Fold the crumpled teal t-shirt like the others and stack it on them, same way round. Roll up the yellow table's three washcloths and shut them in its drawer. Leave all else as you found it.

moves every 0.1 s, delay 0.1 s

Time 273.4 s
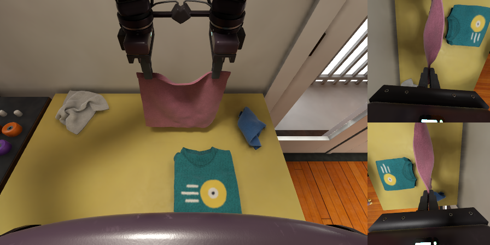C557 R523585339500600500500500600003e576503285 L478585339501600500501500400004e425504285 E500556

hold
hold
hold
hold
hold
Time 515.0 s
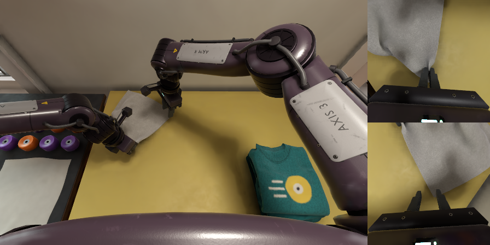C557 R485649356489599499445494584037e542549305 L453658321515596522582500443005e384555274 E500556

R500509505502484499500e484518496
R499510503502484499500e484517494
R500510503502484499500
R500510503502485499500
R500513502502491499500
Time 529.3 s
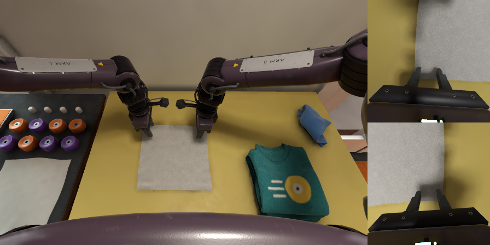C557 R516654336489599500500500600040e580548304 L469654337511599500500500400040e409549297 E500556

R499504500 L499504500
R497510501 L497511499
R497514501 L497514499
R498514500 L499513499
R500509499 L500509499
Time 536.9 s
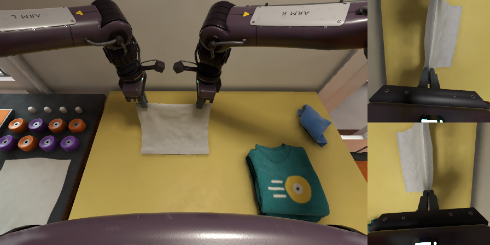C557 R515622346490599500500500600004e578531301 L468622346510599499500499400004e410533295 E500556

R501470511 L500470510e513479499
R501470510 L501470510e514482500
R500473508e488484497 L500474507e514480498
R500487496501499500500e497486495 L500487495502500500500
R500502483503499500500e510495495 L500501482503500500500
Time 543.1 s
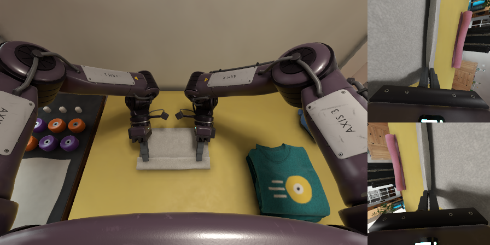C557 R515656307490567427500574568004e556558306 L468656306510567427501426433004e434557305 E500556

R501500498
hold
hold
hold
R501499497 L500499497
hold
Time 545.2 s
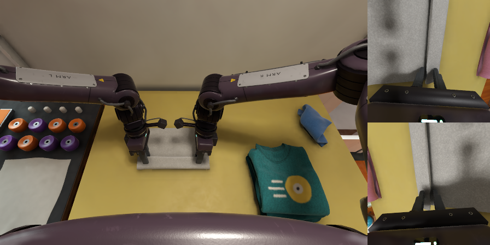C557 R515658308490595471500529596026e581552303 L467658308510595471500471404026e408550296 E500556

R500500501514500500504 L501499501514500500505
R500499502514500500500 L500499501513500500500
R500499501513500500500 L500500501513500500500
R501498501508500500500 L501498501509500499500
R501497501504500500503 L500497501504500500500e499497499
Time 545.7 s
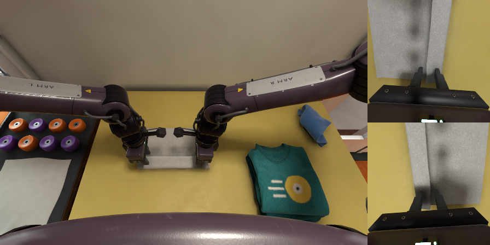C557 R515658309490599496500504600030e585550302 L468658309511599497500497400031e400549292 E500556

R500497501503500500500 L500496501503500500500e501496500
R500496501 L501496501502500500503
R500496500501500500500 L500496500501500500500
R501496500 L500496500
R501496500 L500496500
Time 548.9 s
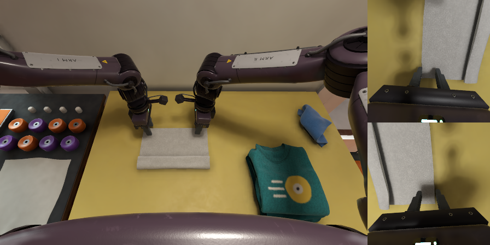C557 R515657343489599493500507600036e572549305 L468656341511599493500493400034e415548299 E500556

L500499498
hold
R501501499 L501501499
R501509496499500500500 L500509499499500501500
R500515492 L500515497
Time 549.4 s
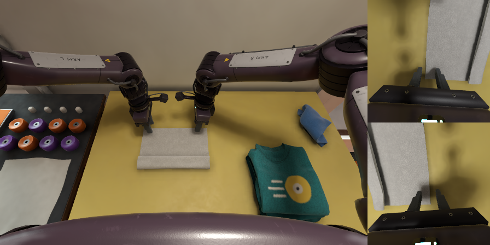C557 R515657343489599494500506600036e572550306 L468657342511599493500493400034e416549301 E500556

R500510494 L500511497
R501502497
R501499498
hold
hold
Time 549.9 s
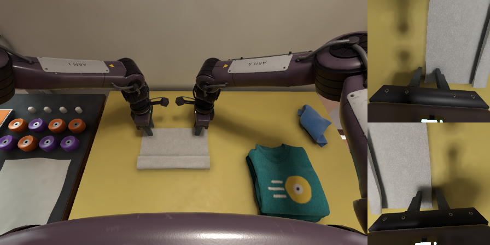C557 R515661341489599493500507600036e572552305 L468661341510599493500493400034e416551301 E500556

R500501499500501500500 L500500500501501500500
R500502499
R500502499 L500501499
R500502498501500500493 L500501499500500500496
R500502497 L500500498
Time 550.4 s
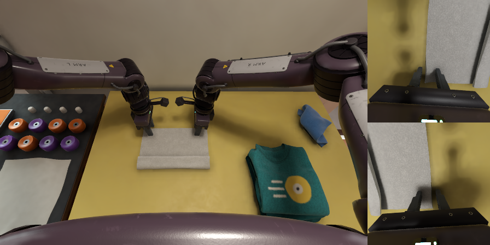C557 R515662342489599493501507600036e572553306 L468661341510599493499493400034e416551301 E500556

R500501496500500500488 L500500497500500500490
R500501496 L500500496
R500501496500500500490 L500501496500500500490
R500502495500500500490 L500501496500500500490
R501502496500500500496 L500500497501500500497
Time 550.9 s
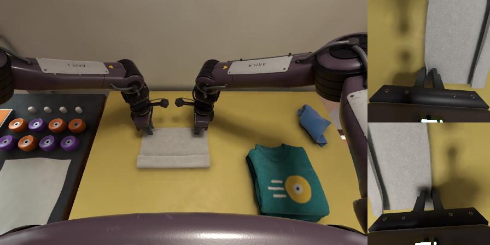C557 R515661340490599493501507600014e573553306 L468661340510599493499493400014e416551301 E500556

R501502495 L500501496
R501502495500500500494 L500501495500500500494
R501502495500500500495 L500501495499500500494
R500502495 L500501496
hold
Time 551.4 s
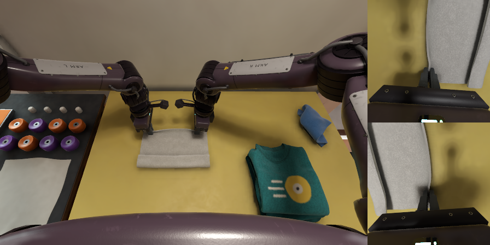C557 R515661339490599494501506600004e574552305 L468661339510599493499493400004e415551300 E500556

L500501497
hold
hold
hold
R501500497499499500500 L500500498
R501499497 L500498498500499500500
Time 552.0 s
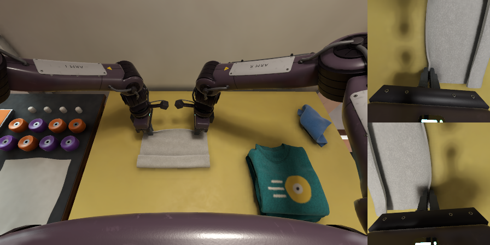C557 R515661339490599494501506600005e574552305 L468661338510599493499493400004e414551300 E500556

R501498497 L500497498
R502495496 L500495497
R501490493 L500489493501500500500
R501484489502500500500 L500484489502500500500
R501480484504499500500 L500480484503500500500
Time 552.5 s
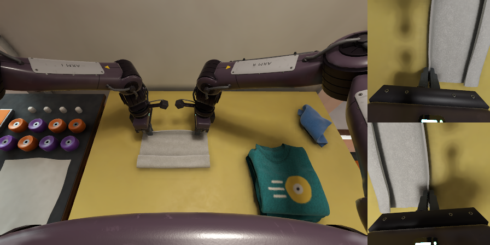C557 R515659337489599493500507600004e575551304 L468659336510599494500494400004e413549299 E500556

R501479479504500500500 L499479480504500500500
R500479478504500500500 L500479479505500500500
R501479479504500500500 L500480479505500500500
R501480480505500500500 L500481481504500500500
R500481481505500500500e507487495 L500482482505500500500
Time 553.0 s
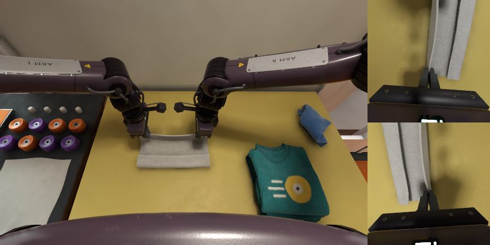C557 R515648327489599501500499600004e584544302 L468648327511599502500502400004e403544293 E500556

R500482481505500499500 L500483482505500500500e491491491
R501482481505500499500 L500483482505500501500e492489492
R501482481505500500500 L500482481505500501500e491490491
R501483481506500500500 L500483480506500500500
R500486477509500500500 L501486477509500500500
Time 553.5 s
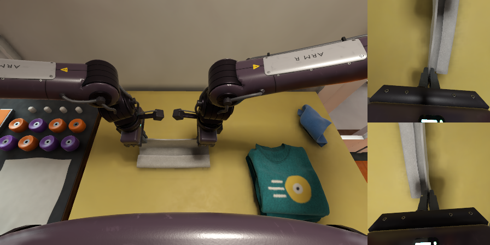C557 R515638317490599511500489599004e589537299 L468638317511599512500512401004e397539287 E500556

R500490473511500500500 L500490473511500500500
R500495473511500500500 L500496474511500500500
R500500478509500500500 L500501479509500500500
R501502488505500500500 L500502488505500501500
hold
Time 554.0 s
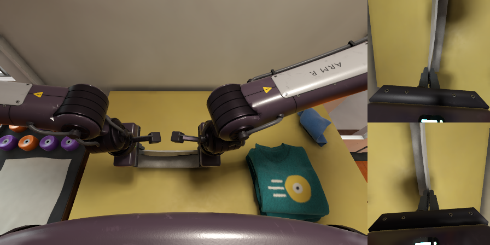C556 R515633305489595529500471596004e587535300 L468634305511595530500530405004e392539283 E500556

L501500499500500500500
hold
hold
hold
hold
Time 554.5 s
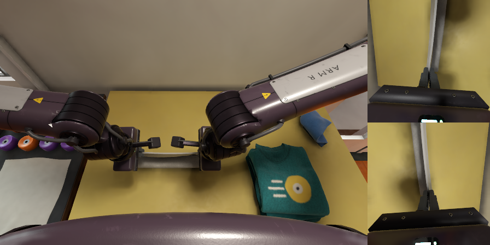C557 R515634303489595530500470595004e586535299 L468634304511594531500531405004e393539283 E500556

hold
R500506490504500499500 L500509491503500501500
R500513481507500499500 L500517482505500501500
R499516480506500500500e475508510 L500518482505500500500
R500515484504500500500e479510508 L500515485505500500500e501521504
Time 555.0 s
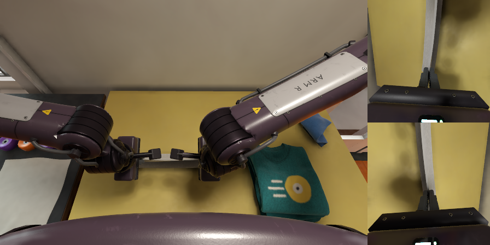C557 R515638298490592537500463593004e578537303 L468640298510593536500536407004e394543286 E500556

R501516485503500500500e480514508 L501514488504500500500e500523502
R501516486503500500500 L501514488503500500500e498522500
R501516487503500500500 L500514489503500500500e496522496
R501516488 L500514490e496519495
R500516489501500500500 L500515491
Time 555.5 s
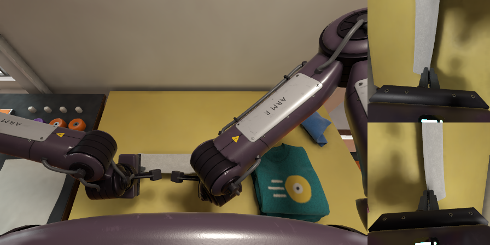C557 R515647292490591541500459591004e569544306 L468648293510591541500541409004e393553286 E500556

R500516489501500500500 L501515491501500500500
R501515491 L501513493
R501513494 L501511495e496510493
R501512495 L501511495e495510493
R501511495 L501510496e495508493
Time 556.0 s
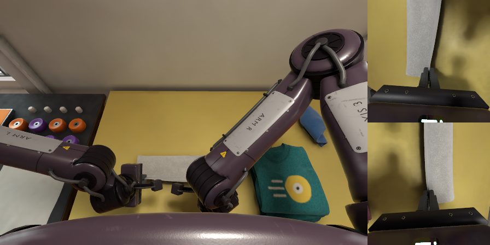C557 R515656287490590542500458591004e562553307 L468656289510590542500542409004e391561283 E500556

R501507496 Le497504495
L501501499
hold
hold
R501499497498500500505 L501499496498500500505
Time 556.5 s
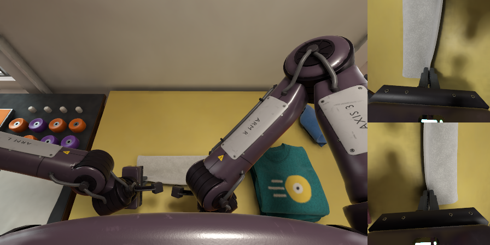C557 R515658287490590542500458591004e562555307 L468658289511590542500542409004e391563282 E500556

R501499494496500500512 L500499493496500501512
R501499493495500500500 L501499493495500501500
R501499494494500500521 L501499493494500500521
R501498493493500500500 L500499492493500500500
R501497492492500500516 L500498491492500500511
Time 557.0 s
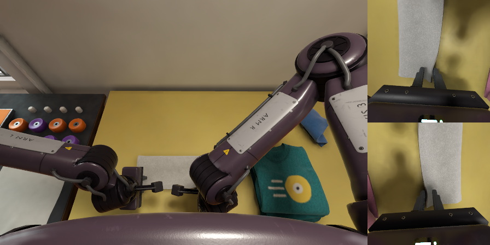C557 R515657284490594534500466594024e566553307 L468657286510594533500534406025e391563283 E500556

R501497491491500500500 L501497490491500500500
R500496492491500501508e516490497 L501495491491500501508
R500490494493500501500e513487497 L500490493493500501500
R500484497495500500508 L500485496495500500508
R500482498495500500500 L500482496495500500500
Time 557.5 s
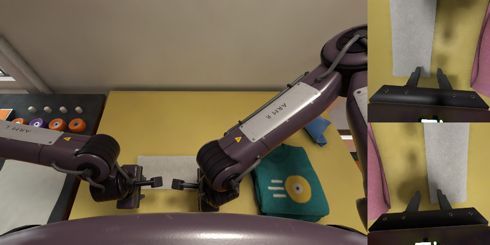C557 R515654281490598519500481598048e573549306 L467654282510598519500519402049e392560284 E500556

R501483500495500500510 L501482499495500500510
R501487513495500500500 L502487512495500500500
R501491527495500500510 L501492525495500500510
R501494534494500500500 L501493531494500500500
R500495533494500500505 L501495531494500500505
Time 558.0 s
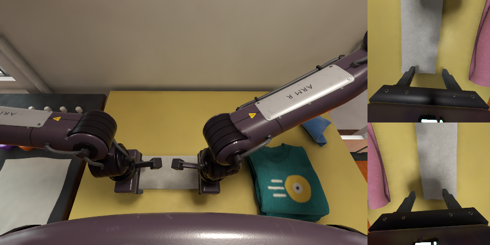C556 R515647291490599508500492600070e585542302 L468647291510599508500508400070e391554284 E500556

R500501529495500500500e507497497 L501501528495500500500
R500508524496500500505e502502500 L500507524496500500505
R500510522496500500500e498506502 L500510522496500500500
R501510521496501500500e498506502 L500510521496500500500
R501507512 L501506513
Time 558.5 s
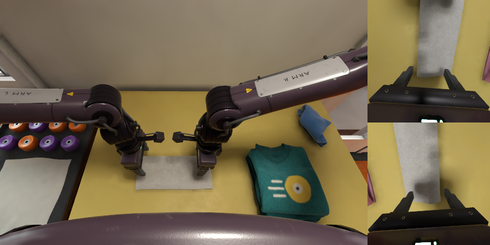C557 R515651305490599499500501600080e586543301 L468651305510599499500499400080e395554287 E500556

R501502503
hold
L500499498
R500501499500500500496 L500502498500500500496
R499511497498500500500 L500512496498500500500
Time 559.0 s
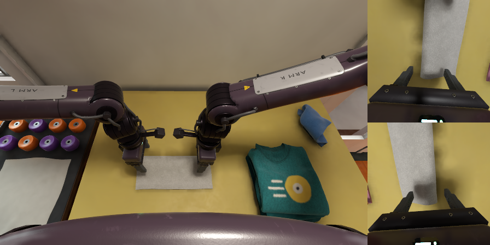C557 R515651306490599499500501600080e586543301 L468651306511599498500498400080e395554287 E500556

R499521495496500501494 L500521493497500501494
R500523496 L499523494498500501500
R501518498 L500519497
R500510499 L500510498
L500502499
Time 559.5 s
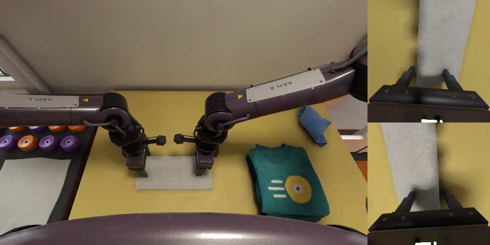C557 R515661304489599495500505600074e584550302 L467661304510599495500495400074e397560288 E500556

hold
R501499499500500500493 L501499499500500500493
hold
hold
hold
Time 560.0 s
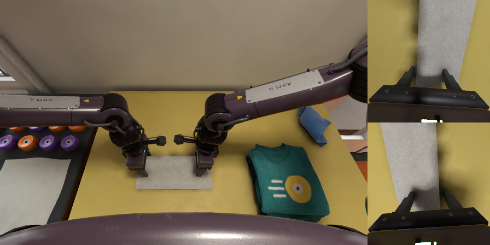C557 R515661305489599495500505600068e584550302 L468661304510599495500495400067e397560288 E500556

hold
hold
R500499500500500500493 L500499500500500500493
hold
hold
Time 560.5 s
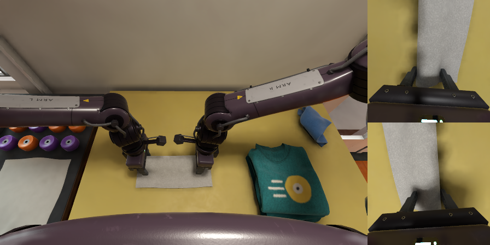C557 R515661305489599495500505600060e584550303 L467661304510599495500495400060e397560289 E500556

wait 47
R501499499501500500492 L501499499500500500490
L501499499501500500490
R500498499501500500484 L500498500501500500490
L500498499501500500500
R500498499501500500490 L500498499501500500490
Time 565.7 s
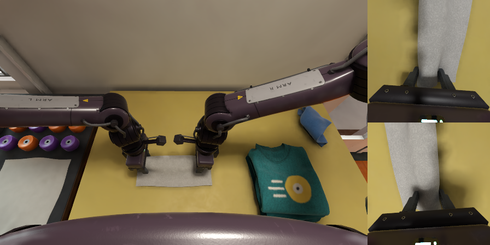C557 R515660305489599496500504600044e584550302 L468661304510599496500496400050e397560288 E500556

R501498499502500500490 L500498499502500500490
R501498500502499500490 L500498499502500500490
R501498499502499500490 L501498499502500500490e500496501
R500498499502500500500 L501498499502500500495
R500499499502501500503
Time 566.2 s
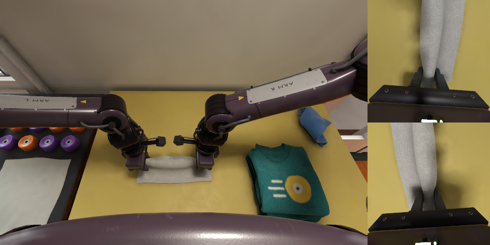C557 R515660305489599499499501600025e584549302 L468660304510599499500499400027e396559288 E500556

R500499499 L500499500501500500500
hold
R501499499500500500492 L500499499500500500490
R501499499500500500490 L500499499500500500490
R501499499500500500490 L500500499500500500490
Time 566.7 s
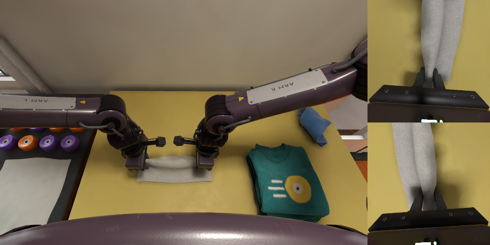C557 R515659305489599500500500600028e584549302 L467659304510599500500500400019e396558288 E500556

R500499499500500500490
R500500500 L500502499500500501504
R500500500500500500490
R500500499500500500490 L499502498500500500500
R500499499500500500490 L499502498
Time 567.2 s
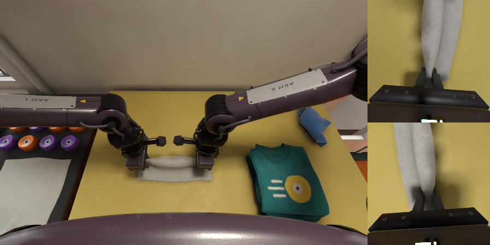C557 R515660305489599500500500600018e584549302 L467659304510599500500500400020e396558288 E500556

R500499499500499500505
R501499499500499500503
hold
hold
R500499499500500500490 L500499499500500500490
R500499499500500500490
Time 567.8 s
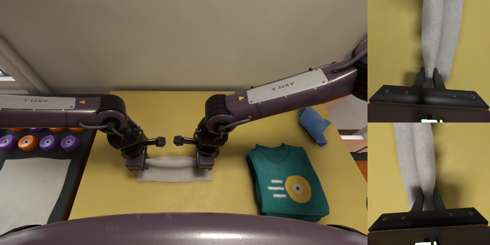C557 R515659305489599500499500600023e584549302 L468659304510599500500500400020e396558288 E500556

R501499500500501500490 L501499499
L501499499
R501497500 L500499500
R500494501501500500490 L500496501
R500491503504500500491 L500492502503500500495
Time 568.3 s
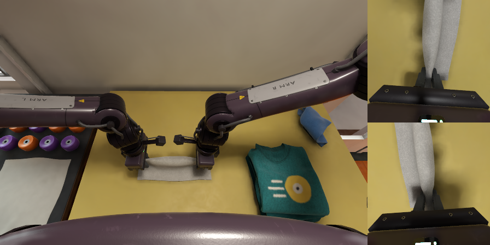C557 R515658305489599500500500600015e585548302 L468658305510599500500500400014e396558288 E500556

R501489503507500500500 L500489504507500500500
R501488503508500500500 L500487504508500500500
R500487504508500500500 L500487504508500500500
R500488504509500499504 L501488506509500500500
R501489505510500499500 L501488507510500500500
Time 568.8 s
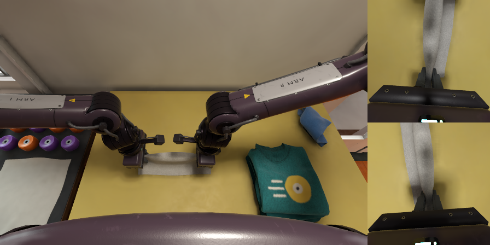C557 R515652308490598515501485599014e585545302 L468652308511598515500515401014e393555285 E500556

R500488505511499500500 L500488506511500500500
R500488504511499500500 L500488505511500500500
R501488504511500500500e494492501 L500488505511499500500
R501488505511500500500 L500488505511499500500
R501489505511500500500 L501489505511500500500
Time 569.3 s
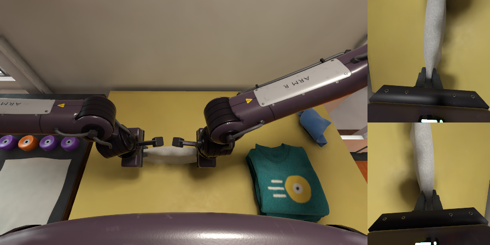C557 R515646311489594532500467595015e584541302 L468646311511594532500533405014e391554283 E500556

R501490504511500500500 L501490504511500501500
R500493503507500500500 L500493502507500501500
hold
hold
hold
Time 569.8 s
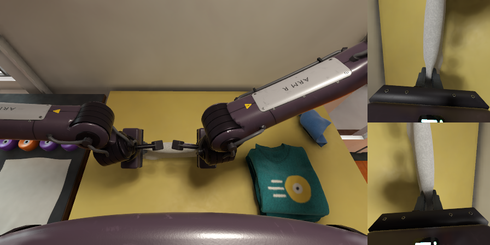C557 R515643313489589544500456590015e582540302 L468643313510589544500544410014e390554282 E500556

hold
R501499498
hold
hold
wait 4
R501503500507500500500 L501502501507500500500e498503499
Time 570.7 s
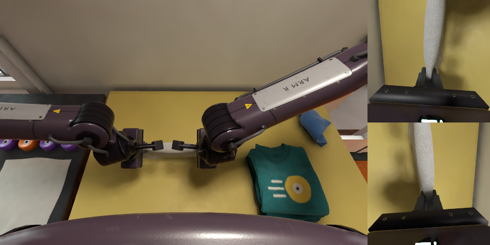C557 R515643313489589543500456590015e582540302 L468643313510590543500544410014e390554282 E500556

R502505501513500499500 L501505502513500500500
R501505501515500499500 L501505501515501499500
R500505500514500500500 L500504500515501499500e490505486
R500506496509500500500e480512505 L499504496509499500500e495502495
R501507492 L500505493e499502499
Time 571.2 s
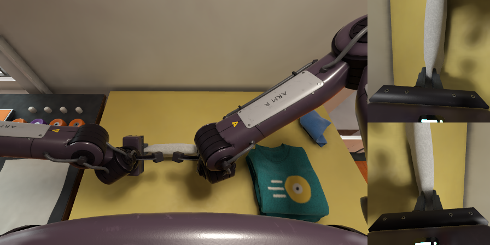C557 R515645313490579560500439579015e573545305 L468645313511579560500561420013e387557278 E500556

R501507490500501500500 L501508491e500502500
R502509489498500500500 L502508490499501500500e497505497
R501509488494500500500 L501508487494501500500e496514491
R501509485490500500500 L501509485490500500500e498518495
R500509484488500500500 L500510485488499500500
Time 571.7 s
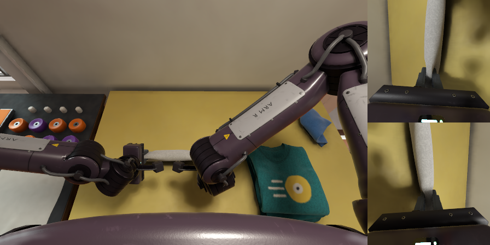C557 R515650309490580559500441581015e569549306 L468650309511580559500559419013e386561276 E500556

R500509484487500500500 L500510485487500501500
R501509484485500500500 L500509485485500501500
R501508484483500500500 L500508484484500500500
R500506484483500501500e518497495 L500507483483500500500
R500505483483500501500e515499496 L500506484483500501500
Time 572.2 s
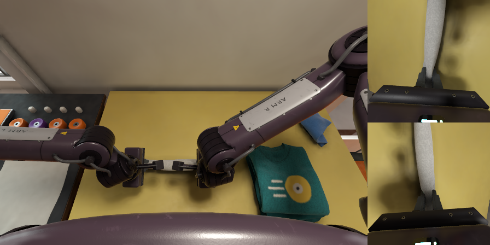C557 R515656300490594533500467594015e579548304 L468656299511594533500533406013e389564279 E500556

R501504484485500500500e510500497 L500504485485500501500
R501503485488500500500 L500503485488500500500
R501502485490500500500 L500502485490500500500
R500502485491500500500 L500502485491500500500
R501501491494500500500 L500501490494500500500
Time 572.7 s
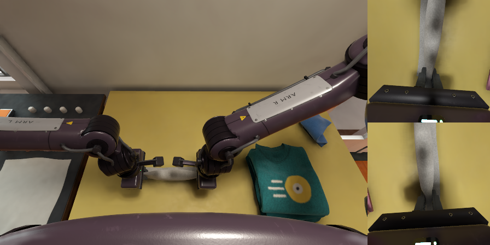C557 R515658291490599509500491600014e583549303 L468658292511599509500510400013e390564281 E500556

R501500497
L500501499499500501500
hold
R501500499
hold
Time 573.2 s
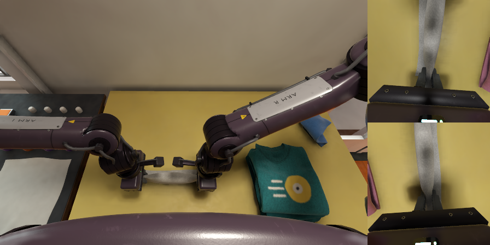C557 R515658290490599506500494600014e583549303 L468658290510599506500506400013e391564282 E500556

hold
R501500488499500500500 L501500488499500500500
R501500477498500500500 L501500477498500500500
R500499472498500500500 L500500472497500500500
R500499472497500500500e493502503 L500501471497500500500
R500500473 L500501471497500500500
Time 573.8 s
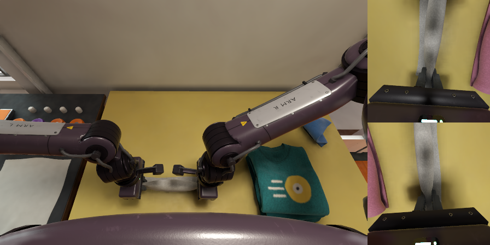C557 R515658281490599503500497600014e581551304 L468658281511599503500503400013e390566281 E500556

R500500475498499500500 L500500473497500500500
R501500479497499500500 L500500478497500500500
R501500483497500500500 L500500483497500501500e502500504
R501500485497500500500 L500501485497500501500
R501500487497500499500 L501501487497501500500
